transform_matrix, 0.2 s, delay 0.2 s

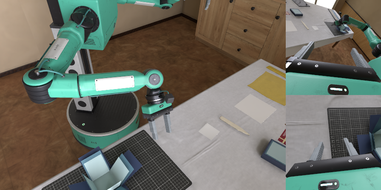R 507 -635 855, 27 -49 -83, -65 -73 22, 59. L 602 9 1109, -12 -93 -35, -93 -2 36, 110. Camera 525 -1132 1514, -13 72 -68, 99 16 -1
right matrix: 0.709 -0.652 0.268 0.507 -0.482 -0.726 -0.491 -0.635 0.515 0.220 -0.829 0.855; gripper: 0.059
left matrix: 0.337 -0.934 -0.115 0.602 -0.364 -0.017 -0.931 0.009 0.868 0.356 -0.346 1.109; gripper: 0.110

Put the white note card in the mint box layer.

right matrix: 0.675 -0.640 0.367 0.610 -0.496 -0.762 -0.416 -0.566 0.546 0.099 -0.832 0.848; gripper: 0.077
left matrix: 0.336 -0.935 -0.114 0.602 -0.363 -0.017 -0.932 0.010 0.869 0.355 -0.345 1.109
